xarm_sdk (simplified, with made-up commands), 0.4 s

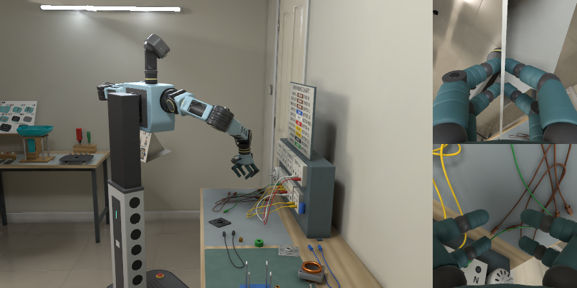R 372 -370 142, 7 0 -100, -13 99 -1, 31, tips 19 -23 109, 19 23 109, -19 24 109, -19 -24 109. L 247 519 360, -25 0 -97, 97 0 -25, 0, tips 18 4 129, 19 -8 129, -19 -9 130, -19 3 129. Base. Camera -855 -1774 713, 58 79 -21, 80 -59 1
right.set_servo_cartesian([371.8, -369.9, 142.0, -179.5, 4.0, -172.5])
right.set_gripper_position(233)
right.move_thumb(18.6, -23.4, 109.3)
right.move_index(18.6, 23.4, 109.5)
right.move_middle(-18.6, 23.7, 109.4)
right.move_ring(-18.6, -23.9, 109.4)
left.set_servo_cartesian([247.0, 518.8, 359.9, -165.4, 0.2, 89.8])
left.set_gripper_position(0)
left.move_thumb(17.9, 4.0, 128.9)
left.move_index(18.6, -8.5, 129.0)
left.move_middle(-18.6, -9.4, 129.6)
left.move_ring(-18.6, 2.7, 129.4)
base.move(0.0, 0.0, 0.0)

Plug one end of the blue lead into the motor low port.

right.set_servo_cartesian([329.2, -384.0, 160.9, -180.0, 4.1, -117.7])
right.set_gripper_position(230)
right.move_index(18.6, 23.5, 109.4)
right.move_middle(-18.6, 23.7, 109.3)
right.move_ring(-18.6, -24.0, 109.3)
left.set_servo_cartesian([246.9, 518.7, 360.8, -165.4, 0.1, 89.8])
left.move_thumb(17.6, -14.0, 118.0)
left.move_index(19.6, 23.5, 105.0)
left.move_middle(-17.6, 28.6, 96.7)
left.move_ring(-17.6, -30.3, 102.4)
